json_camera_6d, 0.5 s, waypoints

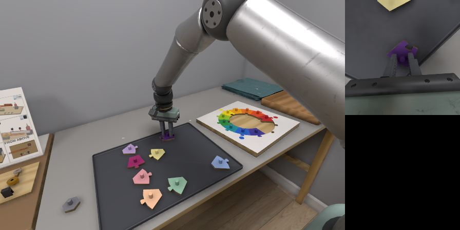R -23 80 722, 8 88 47, -93 -10 34, 24. Base. Camera 437, -7 -88 -47
{"arm": {"position": [-0.023, 0.080, 0.722], "rotation": [-0.348, 0.466, -0.813, -0.934, -0.102, 0.342], "gripper": 0.024}, "base": [0.000, 0.000, 0.000]}

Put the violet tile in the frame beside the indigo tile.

{"arm": {"position": [-0.020, 0.064, 0.713], "rotation": [-0.356, 0.465, -0.810, -0.931, -0.106, 0.349], "gripper": 0.000}, "base": [0.000, 0.000, 0.000]}
